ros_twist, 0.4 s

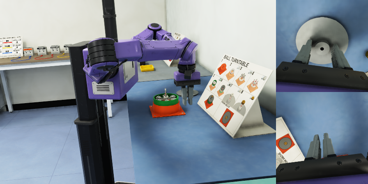R 443 -261 1012, 0 -1 -100, -95 -31 0, 12. L 394 304 883, 0 0 -100, 83 -56 -1, 52. Base. Camera 533 -1302 1385, -26 92 -30, 97 25 -7

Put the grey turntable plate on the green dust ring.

right_twist: {linear: {x: 0.000, y: 0.000, z: 0.000}, angular: {x: 0.00, y: 0.00, z: 0.00}}
right_gripper: {position: 0.012}
left_twist: {linear: {x: 0.000, y: 0.000, z: 0.000}, angular: {x: 0.00, y: 0.00, z: 0.00}}
left_gripper: {position: 0.012}
cmd_vel: {linear: {x: 0.000, y: 0.000}, angular: {z: 0.000}}
